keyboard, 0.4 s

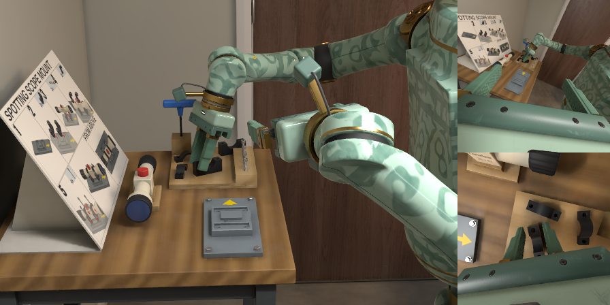R -72 625 1509, -30 94 -16, -46 1 89, 32. L 86 339 959, -22 18 96, 96 -10 24, 110. Base. Camera 666, -1 37 93, 100 1 0

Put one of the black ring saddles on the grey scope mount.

R> r5 s1 x32
